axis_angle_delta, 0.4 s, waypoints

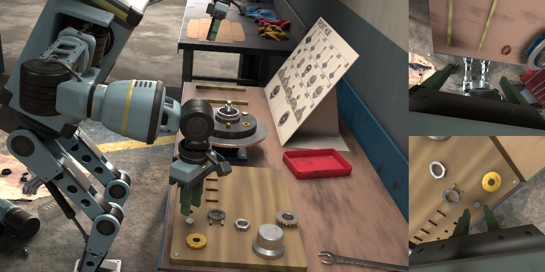R 368 -613 52, 0 0 -100, -54 -84 0, 31. L 419 226 209, -24 -27 -93, 5 -96 27, 110. Base. Camera 346 -1474 654, 4 89 -45, 100 -1 7

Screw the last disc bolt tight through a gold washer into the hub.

right position: 0.0 0.0 -3.6; rotation: 0.00 0.00 1.00 10.4; gripper: 2.7
base: 0.0 0.0 0.0
